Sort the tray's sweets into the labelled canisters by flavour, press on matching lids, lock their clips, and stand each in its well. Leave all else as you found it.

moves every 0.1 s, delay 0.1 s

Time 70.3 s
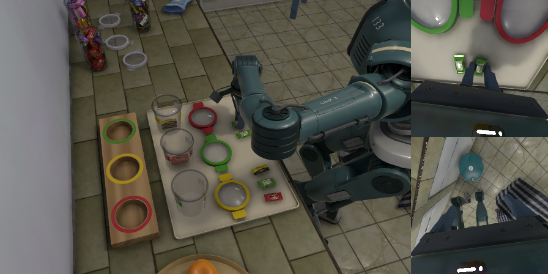C550 R581648517499600501548500588110e640605561 L526688422500600500484500599022e533616349

L489467477
L483469466500499500500
L479473461500498500500
L478477458
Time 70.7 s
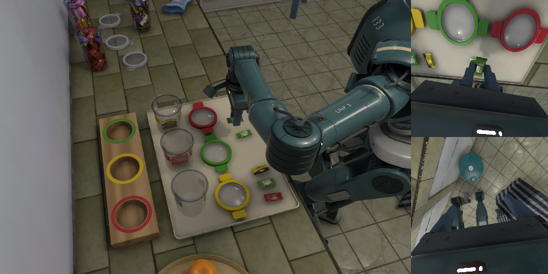C550 R581648517499600501548500588110e640605561 L519674409500600501482499598022e541615337

L478478458499498500500e521500477
L478479457
L478481456499498500500
L477485455
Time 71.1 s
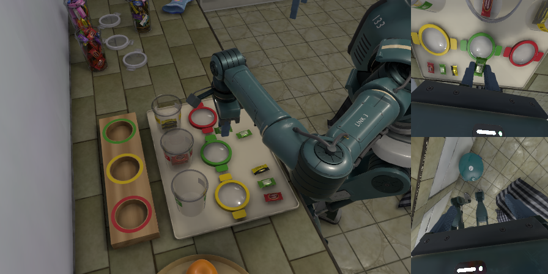C550 R581648517499600501548500588110e640604561 L509665390500600500480500598022e551616327

L476488454500498500500
L476492454
L476496453499498500500
L477498455
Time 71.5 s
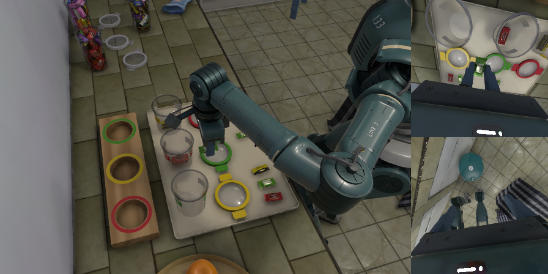C550 R581648517499600501548500588110e640604561 L499661369500600500477500597022e556619323

L478499458499499500500
L481500464
L487500474500499501500
L492500485
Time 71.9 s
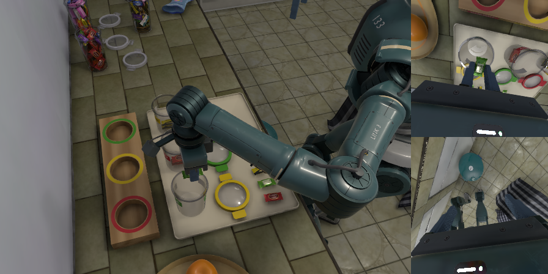C550 R581648517499600501548500588110e640604561 L491661354500600500476500597022e558619322

L496500494
hold
hold
hold
L501509500
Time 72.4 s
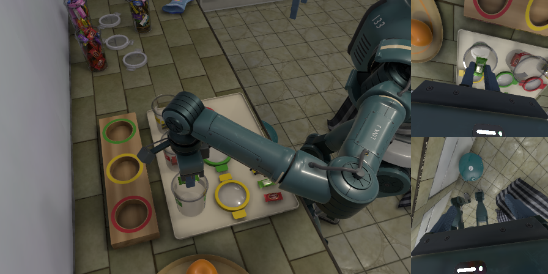C550 R581648517499600501548500588110e640604561 L490661352500600500476500597022e558619322

L501520500
L500531500
L500537501
L501536501
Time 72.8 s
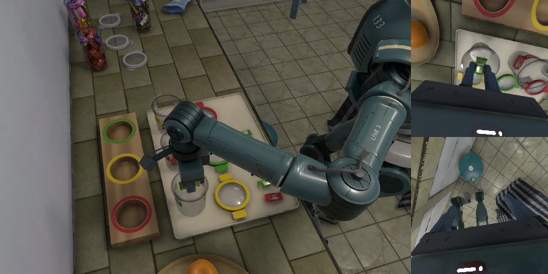C550 R581648517499600501548500588110e640604561 L490671352500600500476500597022e558620321

L500531500
L500523500
L500516500
L500508500
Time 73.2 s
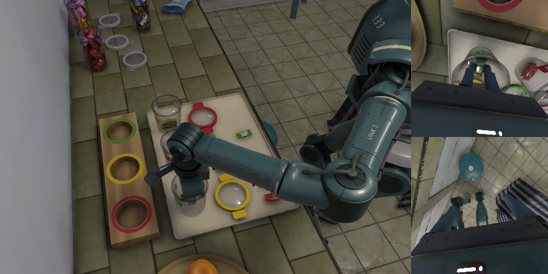C550 R581648517499600501548500588110e640604561 L490683353500600500476500597022e558621321

L500502500
hold
hold
L500500500500500500510
L500500500500500500509
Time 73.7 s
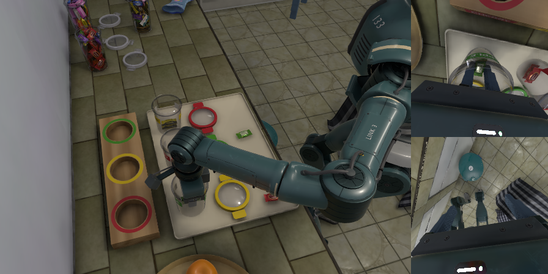C550 R581648517499600501548500588110e640604561 L490685353500600500476500597024e558621321

hold
hold
L500492500
L500479500
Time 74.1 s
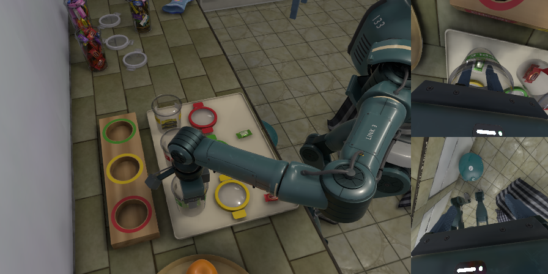C550 R581648517499600501548500588110e640604561 L490685353500600500476500597031e558621321

L500464500
L501453500
L511454503
L528466509499499499500
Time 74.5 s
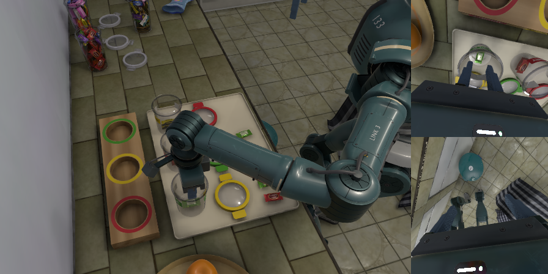C550 R581648517499600501548500588110e640604561 L491668353499600500476500597031e560620320

L542483513
L549499515
L550513515
L548523514e529512489
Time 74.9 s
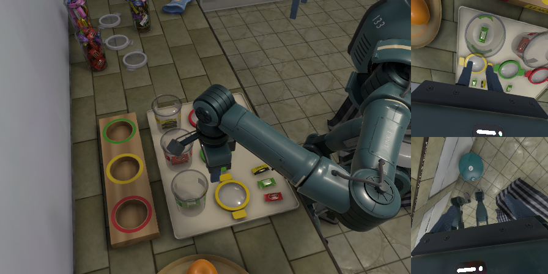C550 R581648517499600501548500588110e640604561 L509662358500600499475501597031e571623315

L545530514501499499500
L543534514
L541535512
L537534511
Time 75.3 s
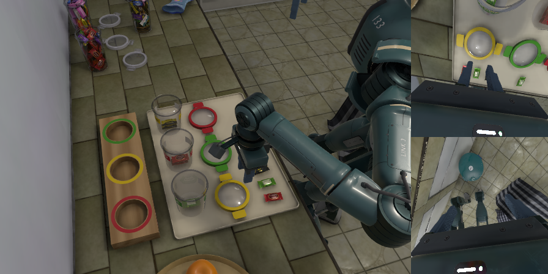C550 R581648517499600501548500588110e640604561 L529675364500600499474501597031e582626311

L531528510500499500500
L523520507
L514512504e507502499
L506505502e504503499
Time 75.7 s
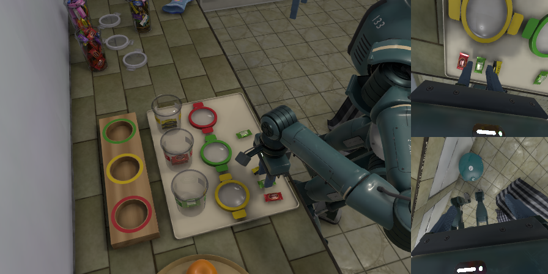C550 R581648517499600501548500588110e640604561 L541686368500600499473501596031e588626310

Le501502500
hold
hold
L500505500501499500504
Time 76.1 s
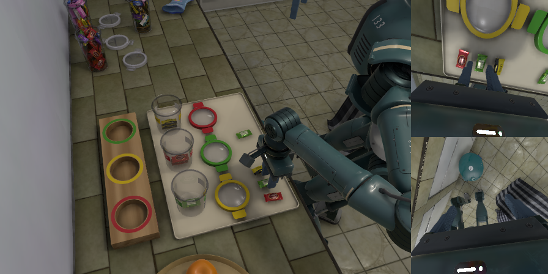C550 R581648517499600501548500588110e640604561 L541687368500600499473501596031e588627310

L500511500500498500500
L500512499500498500500
L500510500500498500500
L500505500
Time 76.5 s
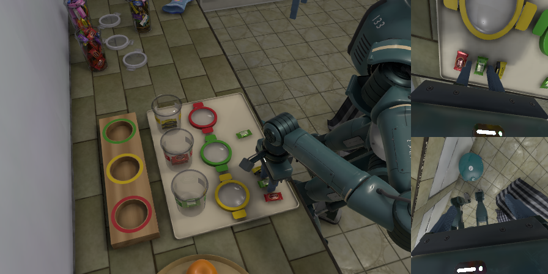C550 R581648517499600501548500588110e640604561 L541692368500600500470500595035e587626310

hold
L500500500
hold
L500500500500500500482
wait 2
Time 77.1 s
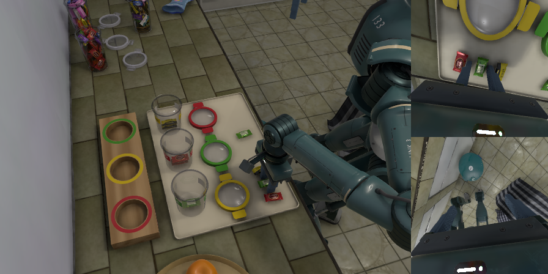C550 R581648517499600501548500588110e640604561 L541692368500600500470500595027e587626310

hold
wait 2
L500498500500500500492
L499487500
L495474499
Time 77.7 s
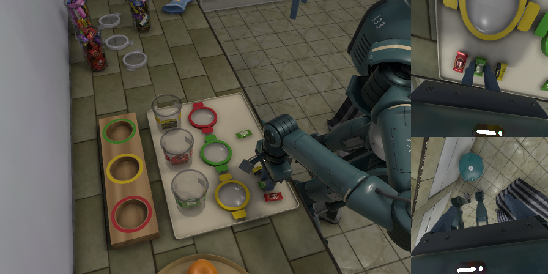C550 R581648517499600501548500588110e640604561 L541691368500600500470500595022e588626310

L484466495e495504501
L473463491500501500500e487504503
L464465489
L459470488500501500500
